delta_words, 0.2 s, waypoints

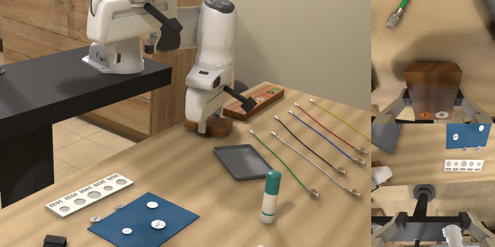R -78 318 1017, 0 100 0, -65 0 -76, 80. L 92 539 1208, 0 100 0, -44 0 -90, 60. Camera 560, 3 41 91, 100 -7 0

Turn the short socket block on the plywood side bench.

L left 1 near 4 ccw 17 close 4
